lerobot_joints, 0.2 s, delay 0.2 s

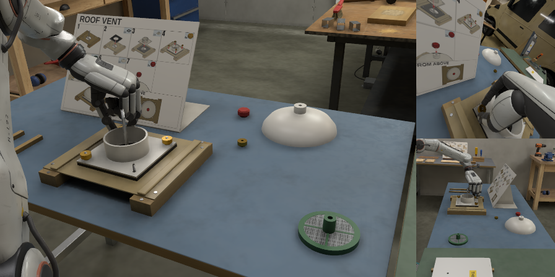R joints -39 34 79 -65 90 84, 637 288 69, 0 0 -100, 52 -86 0, 8, tips 20 44 177, 23 85 178, 9 63 98, -14 59 88, -31 58 80. Torso joints 416. Base. Camera -95 -347 526, 78 42 -47, 46 -89 -4
{"j1.pos": -38.6, "j2.pos": 34.3, "j3.pos": 78.9, "j4.pos": -64.7, "j5.pos": 90.2, "j6.pos": 83.7, "grip.pos": 6, "thumb_x.pos": 19.7, "thumb_y.pos": 44.4, "thumb_z.pos": 176.9, "index_x.pos": 23.0, "index_y.pos": 84.8, "index_z.pos": 178.4, "middle_x.pos": 9.5, "middle_y.pos": 63.4, "middle_z.pos": 98.5, "ring_x.pos": -14.3, "ring_y.pos": 58.7, "ring_z.pos": 87.9, "little_x.pos": -30.7, "little_y.pos": 57.6, "little_z.pos": 79.5, "t1.pos": 416.0, "forward.pos": 0.0, "left.pos": 0.0, "turn_left.pos": 0.0}

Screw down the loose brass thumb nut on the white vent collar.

{"j1.pos": -38.6, "j2.pos": 34.4, "j3.pos": 78.8, "j4.pos": -64.7, "j5.pos": 90.2, "j6.pos": 83.6, "grip.pos": 10, "thumb_x.pos": 14.6, "thumb_y.pos": 41.7, "thumb_z.pos": 177.0, "index_x.pos": 28.4, "index_y.pos": 88.0, "index_z.pos": 178.5, "middle_x.pos": 9.5, "middle_y.pos": 63.3, "middle_z.pos": 98.1, "ring_x.pos": -14.4, "ring_y.pos": 58.6, "ring_z.pos": 87.5, "little_x.pos": -30.8, "little_y.pos": 57.7, "little_z.pos": 78.8, "t1.pos": 416.1, "forward.pos": 0.1, "left.pos": 0.1, "turn_left.pos": 0.0}
